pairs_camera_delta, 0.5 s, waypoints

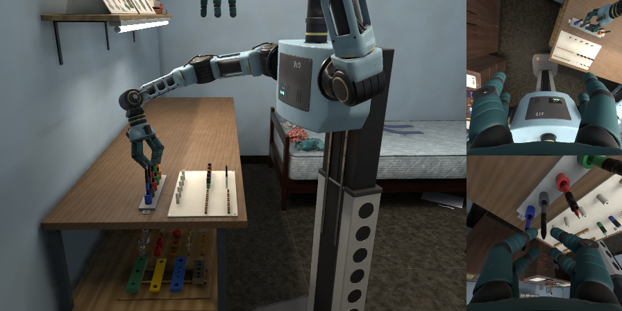R -281 23 1301, 29 95 9, 67 -27 69, 18, tips 18 -17 131, 19 17 131, -19 17 131, -19 -16 131. L -39 -356 942, 0 94 35, -32 -33 89, 112, tips 19 66 131, 19 -66 131, -19 -66 131, -19 66 131. Base. Camera 614, 0 -94 -35

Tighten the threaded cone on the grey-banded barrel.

R: position x=+2 y=-7 z=+16 rotation rx=+0.2 ry=-72.1 rz=-27.2 grip=-1 index index_x=+0 index_y=+1 index_z=-1 middle middle_x=+0 middle_y=+0 middle_z=+0 ring ring_x=+0 ring_y=+0 ring_z=+0 | L: position x=+0 y=+0 z=+0 rotation rx=+0.1 ry=+0.0 rz=-0.1
